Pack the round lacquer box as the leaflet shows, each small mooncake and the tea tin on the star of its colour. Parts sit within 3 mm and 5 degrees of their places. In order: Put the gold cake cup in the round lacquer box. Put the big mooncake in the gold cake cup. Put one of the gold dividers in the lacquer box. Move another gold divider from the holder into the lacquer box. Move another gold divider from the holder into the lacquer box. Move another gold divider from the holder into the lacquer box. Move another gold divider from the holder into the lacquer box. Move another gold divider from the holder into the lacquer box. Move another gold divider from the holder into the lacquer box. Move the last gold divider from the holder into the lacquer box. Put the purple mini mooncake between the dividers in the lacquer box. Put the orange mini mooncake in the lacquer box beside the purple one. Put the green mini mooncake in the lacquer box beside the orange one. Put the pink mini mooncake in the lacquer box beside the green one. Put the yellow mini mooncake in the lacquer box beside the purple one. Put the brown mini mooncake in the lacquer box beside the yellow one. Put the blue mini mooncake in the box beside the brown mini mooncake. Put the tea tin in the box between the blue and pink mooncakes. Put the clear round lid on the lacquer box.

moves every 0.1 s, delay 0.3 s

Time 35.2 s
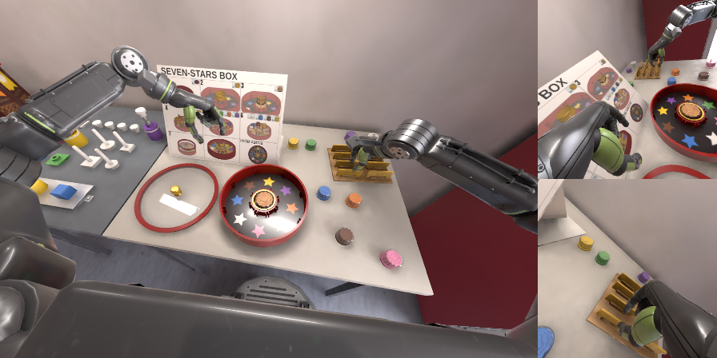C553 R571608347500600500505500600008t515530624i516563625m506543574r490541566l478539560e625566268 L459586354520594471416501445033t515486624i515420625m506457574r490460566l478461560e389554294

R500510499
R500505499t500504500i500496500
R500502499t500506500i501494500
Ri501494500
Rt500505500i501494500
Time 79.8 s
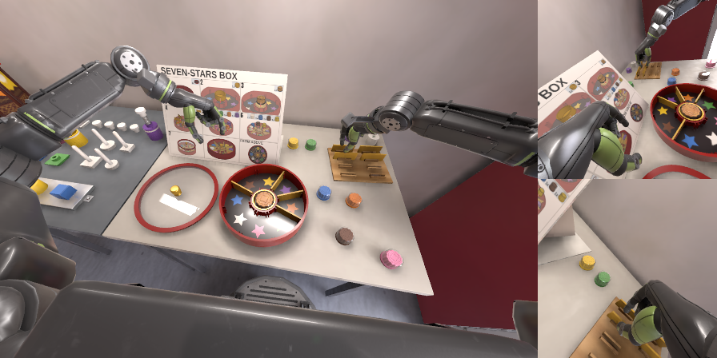C553 R566603364498600501491499600008t515531625i515563625m506544574r490540566l478539560e618544280 L459586354520594471416501445033t515486624i515420625m506457574r490460566l478461560e389554293

hold
hold
R499499499
hold
hold
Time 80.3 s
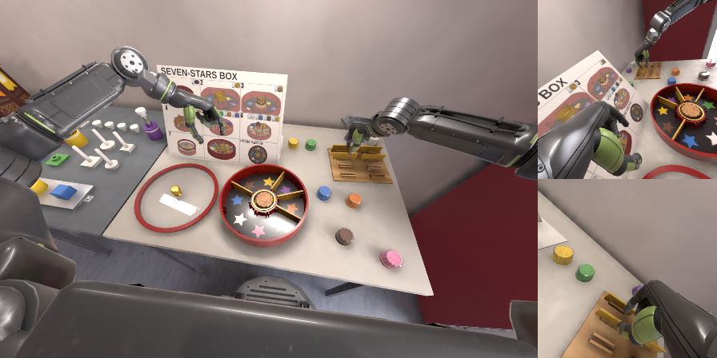C553 R572607367498600501506499600008t515531625i515563625m506544574r490540566l478539560e617545281 L459587354520594471416501445033t515486624i515420625m506457574r490460566l478461560e389554293

hold
R499499499
hold
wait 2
R500506498500499500500
R499512498
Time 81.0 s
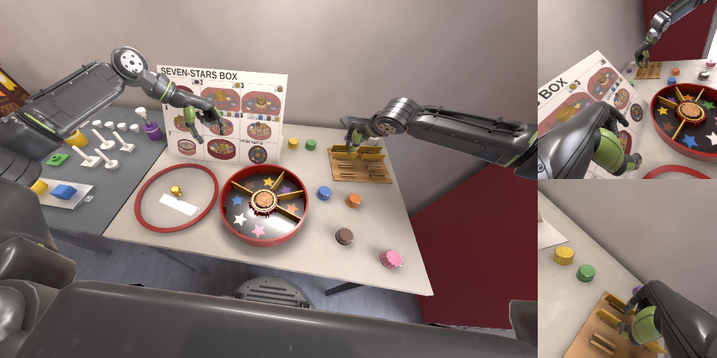C553 R571607367499600501506499600008t515531625i515563625m506544574r490540566l478539560e617545282 L459587354520594471416501445033t515486624i515420625m506457574r490460566l478461560e389554293

R499515499
R499513499t500506500i501495500
R500510499
R501506499t500506500i501495500
Rt500506500i500495500
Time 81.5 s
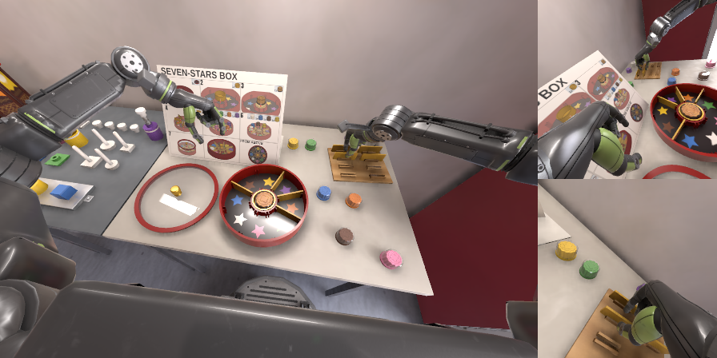C553 R571613367499600501505500600008t515531625i515563625m506544574r490540566l478539560e616547282 L459586354520594471416501445033t515486624i515420625m506457574r490460566l478461560e389554293

Rt500505500i500495500
Rt500506500i500495500
Rt500503499i500497500
Rt500507498i501495498m500500499r500500499l501500499
Rt501510496i502491496m500500497r500500497l501500497
